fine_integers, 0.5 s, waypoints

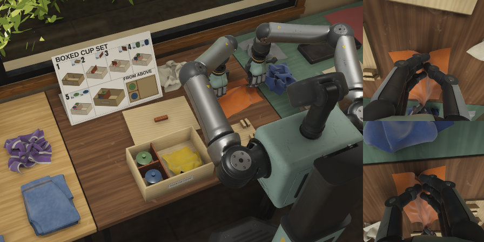R 592 -192 59, -3 0 -100, -100 -1 3, 0, tips 0 -13 144, 23 0 145, 0 5 147, -23 -3 145. L 591 3 62, -2 -1 -100, 100 0 -2, 0, tips 0 9 146, 23 4 145, 0 -7 149, -23 2 145. Base. Camera -526 773 1554, 55 -30 -78, -42 -90 5
59158,-19197,5947,22169,-22004,-277,10,0,-1315,14416,2303,6,14487,0,464,14732,-2303,-290,14511,59101,292,6205,-22136,-22167,280,0,0,917,14560,2303,378,14485,0,-685,14853,-2303,236,14509,0,0,0

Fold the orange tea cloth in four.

59366,-19191,8829,22173,-21984,-280,0,0,-848,14251,2303,80,14475,0,-184,14469,-2303,-330,14494,59356,341,9108,-22133,-22157,271,0,0,-57,14132,2303,351,14517,0,267,14499,-2303,210,14495,-2,11,0
